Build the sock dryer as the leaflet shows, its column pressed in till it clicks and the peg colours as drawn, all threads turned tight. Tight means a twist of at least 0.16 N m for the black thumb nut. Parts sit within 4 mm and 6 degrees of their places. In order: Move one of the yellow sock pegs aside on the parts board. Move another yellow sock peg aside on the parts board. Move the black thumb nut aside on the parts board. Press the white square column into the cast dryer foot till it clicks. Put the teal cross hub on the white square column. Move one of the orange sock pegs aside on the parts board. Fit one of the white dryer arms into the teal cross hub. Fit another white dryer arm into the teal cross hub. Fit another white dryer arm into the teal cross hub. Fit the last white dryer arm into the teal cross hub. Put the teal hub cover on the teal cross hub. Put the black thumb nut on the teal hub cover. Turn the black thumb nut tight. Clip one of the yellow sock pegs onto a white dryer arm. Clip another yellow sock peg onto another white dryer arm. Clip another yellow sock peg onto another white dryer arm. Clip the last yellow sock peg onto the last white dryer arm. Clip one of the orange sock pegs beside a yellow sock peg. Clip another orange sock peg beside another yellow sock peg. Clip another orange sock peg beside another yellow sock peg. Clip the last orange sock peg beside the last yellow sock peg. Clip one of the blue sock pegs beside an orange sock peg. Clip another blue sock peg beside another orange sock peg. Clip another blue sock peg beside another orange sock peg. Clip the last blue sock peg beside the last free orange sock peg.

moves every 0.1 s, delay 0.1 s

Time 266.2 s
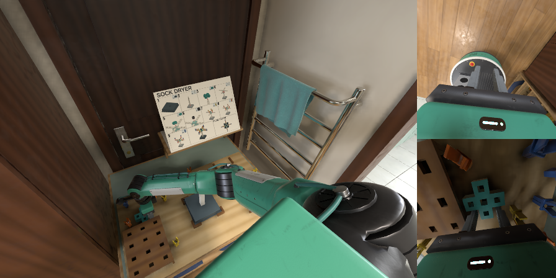C541 R433709355500600500453500588042e520626340 L430741158500600500436500577030e498626139 E462542

R501499500
R500500499
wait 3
R500494499
R501487499
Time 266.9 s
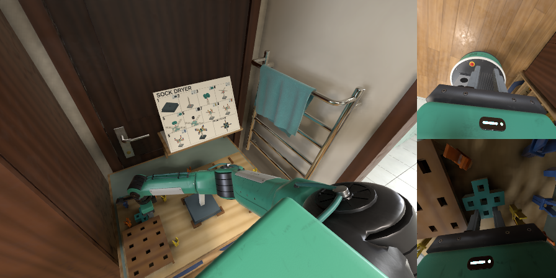C541 R433709355500600500453500588027e520626340 L429741158500600500436500577030e498626139 E462542

R502476500500501501500
R505468501500504500500e511490512
R512463502500510500500e517489514
R520461503499517500500
